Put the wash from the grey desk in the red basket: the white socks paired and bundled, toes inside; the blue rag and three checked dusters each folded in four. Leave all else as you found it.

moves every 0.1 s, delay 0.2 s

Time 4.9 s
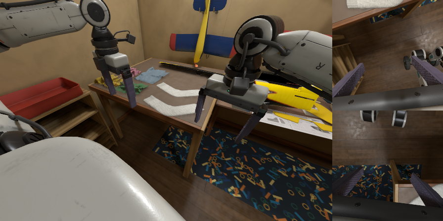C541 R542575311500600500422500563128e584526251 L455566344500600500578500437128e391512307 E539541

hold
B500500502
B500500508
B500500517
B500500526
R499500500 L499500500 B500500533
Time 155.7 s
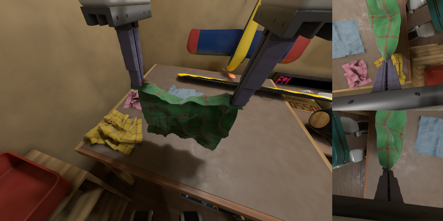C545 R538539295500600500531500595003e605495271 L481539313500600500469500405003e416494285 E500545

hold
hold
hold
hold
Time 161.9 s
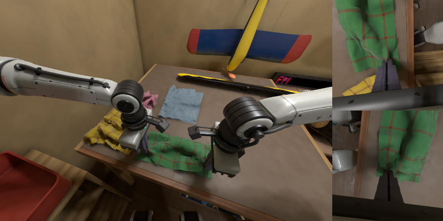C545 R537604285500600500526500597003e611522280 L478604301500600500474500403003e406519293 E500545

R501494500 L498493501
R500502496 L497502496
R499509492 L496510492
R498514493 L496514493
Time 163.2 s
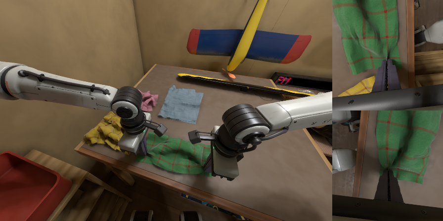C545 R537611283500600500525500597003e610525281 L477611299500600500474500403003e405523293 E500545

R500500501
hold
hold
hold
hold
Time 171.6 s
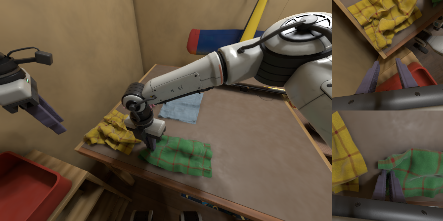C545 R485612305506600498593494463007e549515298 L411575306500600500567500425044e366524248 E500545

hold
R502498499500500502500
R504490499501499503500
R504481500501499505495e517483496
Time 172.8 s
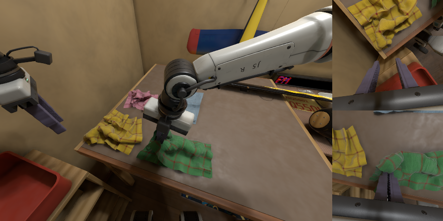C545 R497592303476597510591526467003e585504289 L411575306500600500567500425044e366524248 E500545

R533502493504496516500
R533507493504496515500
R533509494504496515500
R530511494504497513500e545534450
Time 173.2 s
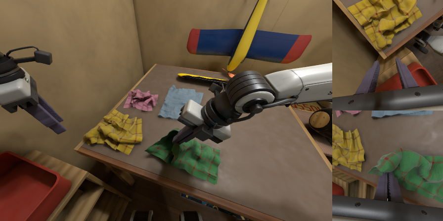C545 R512592300452587514583550475003e615515273 L411575306500600500567500425044e366524248 E500545

R527512495503498512500
R525514496503498510500
R523517495502498509500
R521518496502498508500
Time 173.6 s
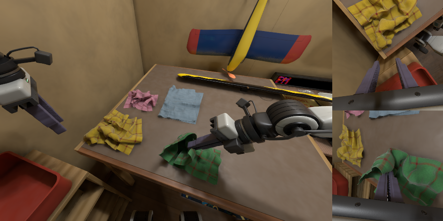C545 R524597297436575517573566481003e632530251 L411575306500600500567500425044e366524248 E500545

R519519497502499508500
R516516497502499507500
R512513498502499505500
R506507499
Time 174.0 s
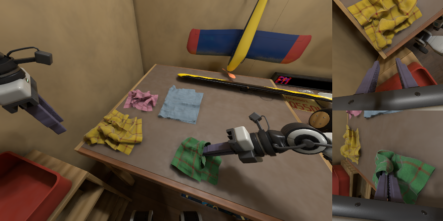C545 R533606295426565518563576485003e636537237 L411575306500600500567500425044e366524248 E500545

R502502500
hold
R500500500
hold
R503498498500503500500
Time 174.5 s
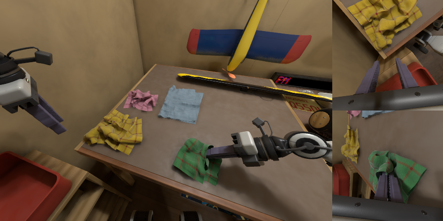C545 R534607295426564518563577486003e636538235 L411575306500600500567500425044e366524248 E500545

R506497496500506500500
R508497495500507500500
R509497494500508501500
R509500494500509501500
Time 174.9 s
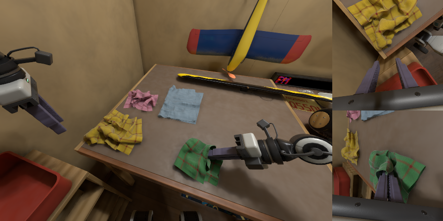C545 R537606294427564523562576481003e637539228 L411575306500600500567500425044e366524248 E500545

R509503494500508502500
R507504494500507502500
R506504495501505502500
R504503497501503501500
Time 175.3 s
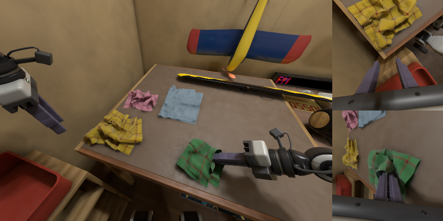C545 R541607291429562533557578474003e637541217 L411575306500600500567500425044e366524248 E500545

hold
hold
hold
hold
hold
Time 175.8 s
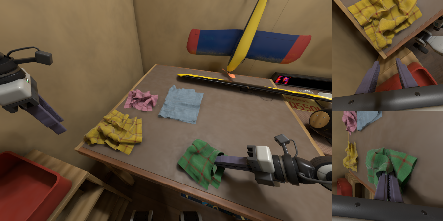C545 R541607290429562535556579473003e636541214 L411575306500600500567500425044e366524248 E500545

R500500501500500500510
R500500500500500500511
R500499500499500499500
R501499500499500499518
R501500500499500499500
R502499499499500498506
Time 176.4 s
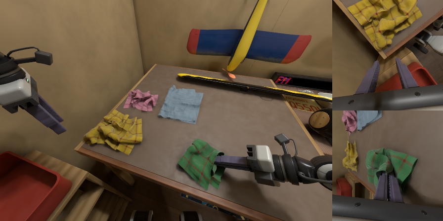C545 R542607290430563534557578473017e637541215 L411575306500600500567500425044e366524248 E500545

R504496498499500497500
R507494497498499495500
R513492495496498493500
R516490495496498492504
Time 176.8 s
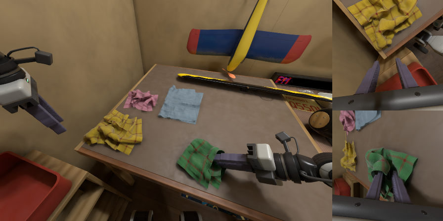C545 R544606290433567532561574471023e636541213 L411575306500600500567500425044e366524248 E500545

R511493497498499495500
hold
hold
hold
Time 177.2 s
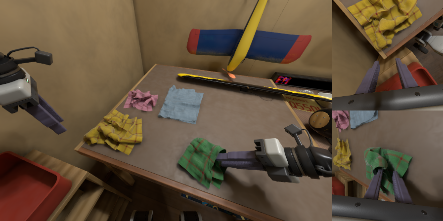C545 R548603288438573529566568470027e636541211 L411575306500600500567500425044e366524248 E500545

hold
R505500500499497499497
R510499500499493498500
R513497501499491498500
R515497502498491497500
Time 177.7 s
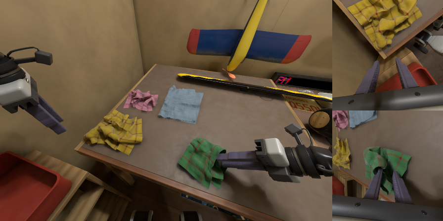C545 R550603288438574526568567471027e636541211 L411575306500600500567500425044e366524248 E500545

R516495503498492495500
R516493505498493493503
R518490509498493490500
R519487512497494488505
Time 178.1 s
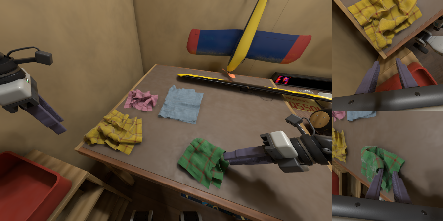C545 R557600289441579515576561480024e637540216 L411575306500600500567500425044e366524248 E500545

R517485512497496487500
R515483512498497486504
R513482512497498484500
R510481512497500484503
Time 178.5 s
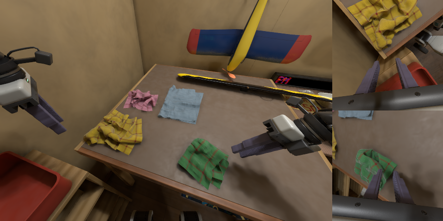C545 R565594294456590508588544484033e637537228 L411575306500600500567500425044e366524248 E500545

R508480512497500483500
R507479511497500483503
R506481509498500485500
R505485507499500488500
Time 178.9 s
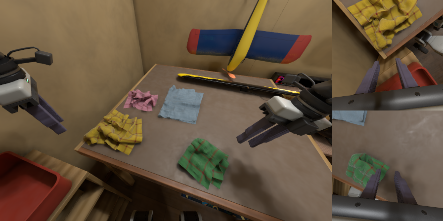C545 R569586299477597503596523483040e634530245 L411575306500600500567500425044e366524248 E500545

R503492504499500494500
hold
R500500500500500500500
hold
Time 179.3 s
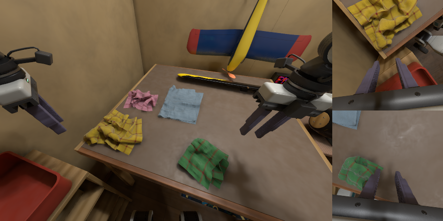C545 R570580302491600501598509483039e631526252 L411575306500600500567500425044e366524248 E500545

R500501499
R500504497501501504500
R499508494501501508500
R498510492502502511500
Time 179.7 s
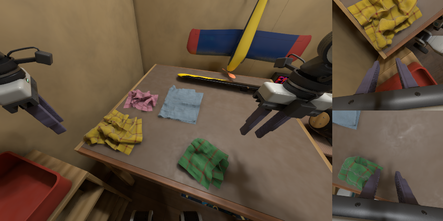C545 R570581301489599502598511482039e632527250 L411575306500600500567500425044e366524248 E500545

R498512491503502513497
R498513489503502515500
R498514488503503516500
R498515488503504516500
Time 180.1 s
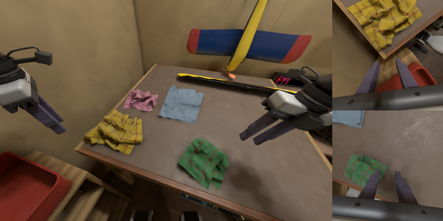C545 R569587296467594507592533480036e636534235 L411575306500600500567500425044e366524248 E500545

R497515487503503516500
R497515488504503515500e497515457
R496514488504504515500
R491514489504504515500
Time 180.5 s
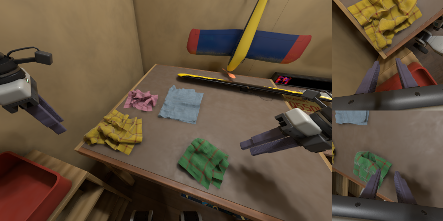C545 R568593291449585513582553478036e637540216 L411575306500600500567500425044e366524248 E500545

R486514490504504515500
R482514491505505515500
R481514492505505514500
R483511493505504512500e493507481
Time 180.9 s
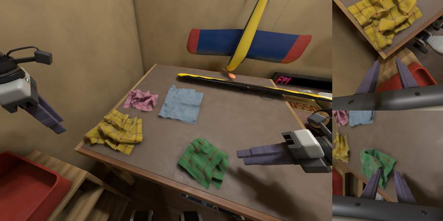C545 R561600287430567525563574477036e634543201 L411575306500600500567500425044e366524248 E500545

R486509495504503510500e494509487
R492505497502502505500
R498501499500501501500
hold
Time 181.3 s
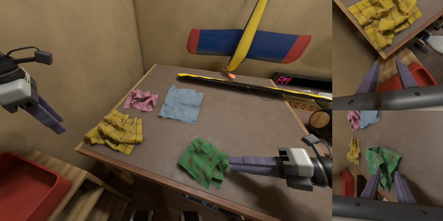C545 R556603285424557531553582478036e631546195 L411575306500600500567500425044e366524248 E500545

hold
R496499505500500500497
R492498509500500500496
R489498510
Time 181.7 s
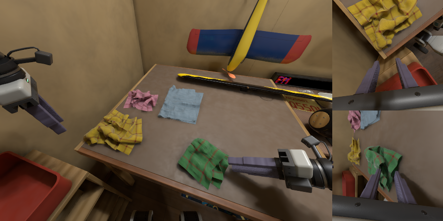C545 R556603286424558531553582478036e632546197 L411575306500600500567500425044e366524248 E500545

R487498508
R485499507
R484500506e506491519
R486500505
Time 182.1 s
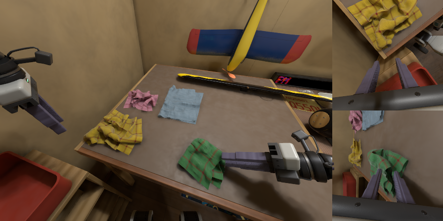C545 R549602290424558530553582478032e634544205 L411575306500600500567500425044e366524248 E500545

R489500504500500500489
R494500503
R499501501500500500489
R501502499
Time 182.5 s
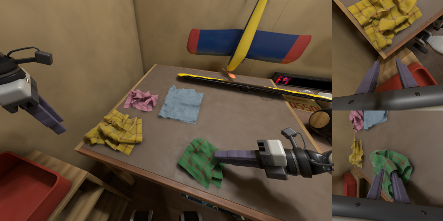C545 R545602291424558530553582478012e636542211 L411575306500600500567500425044e366524248 E500545

R501502499
hold
hold
R500500500500500500495
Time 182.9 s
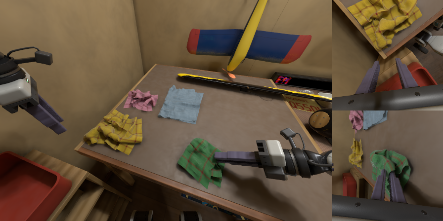C545 R546603291424558530553582478010e636542211 L411575306500600500567500425044e366524248 E500545

R500500500500500500495
R500501500
hold
hold
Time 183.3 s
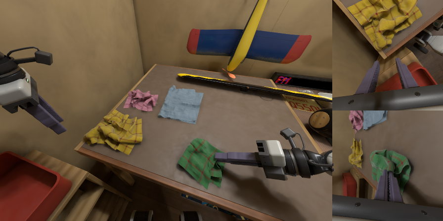C545 R546603291424558530553582478002e636542211 L411575306500600500567500425044e366524248 E500545

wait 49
R504499500
R508498499500499500500
R511498499
R512499498500499500500
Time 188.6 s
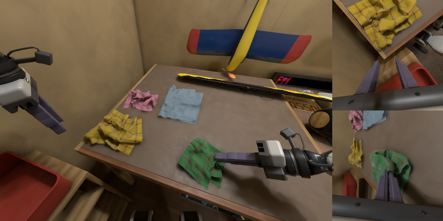C545 R547603291424558530553582478002e636542209 L411575306500600500567500425044e366524248 E500545

R512500498500498500500
R512501499
R510501499500499500500
R508501499500499500500
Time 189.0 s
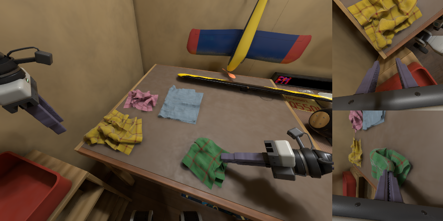C545 R553603290423558528554582479002e635543206 L411575306500600500567500425044e366524248 E500545

R505500500
R502500500
hold
hold
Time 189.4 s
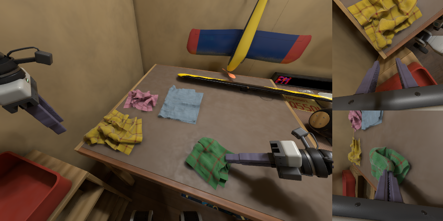C545 R555603290423558528554582480002e635543205 L411575306500600500567500425044e366524248 E500545

R500501500500500500506
R501502499500500500512
hold
R502501499500500500520
R502502499
